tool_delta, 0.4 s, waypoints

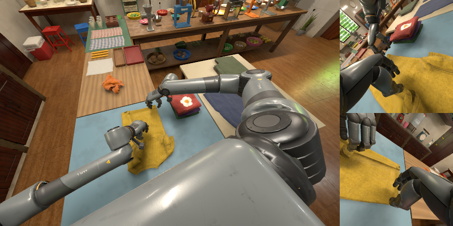R -101 598 449, 0 100 0, -100 0 2, 31, tips 17 23 123, 26 71 125, 6 70 125, -15 71 121. L -148 592 252, 0 100 0, -28 0 -96, 29, tips 17 -24 123, 26 -69 124, 6 -69 124, -15 -69 121. Base. Camera 688, 0 83 55, 100 0 0

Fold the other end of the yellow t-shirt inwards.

R458516530500499496501t500500500i500500500r500500500 L653450534500500491501t500500500i500500500m500500500r500500500 B500500500
